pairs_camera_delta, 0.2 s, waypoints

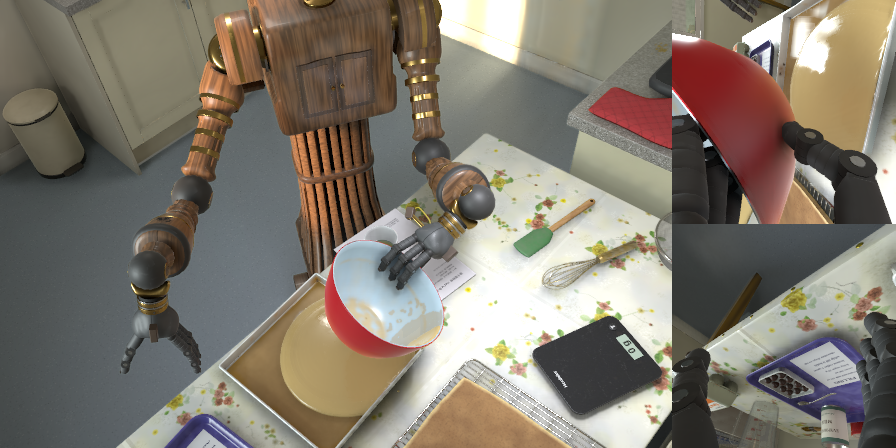R -370 294 1370, -2 88 48, 98 -6 17, 126, tips 0 -75 145, 23 74 147, 0 74 147, -23 74 147. L 128 112 1387, -73 68 7, 36 30 88, 0, tips 0 6 141, 23 -32 146, 0 -11 144, -23 -2 145. Camera 1301, -10 -66 -75

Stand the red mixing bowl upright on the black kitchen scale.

R: position x=+0 y=-1 z=+0 | L: position x=+53 y=+0 z=-6 rotation rx=-2.4 ry=+0.5 rz=-7.5 thumb thumb_x=+0 thumb_y=-18 thumb_z=-10 index index_x=+0 index_y=+10 index_z=-2 middle middle_x=+0 middle_y=+8 middle_z=-4 ring ring_x=+0 ring_y=+13 ring_z=-7
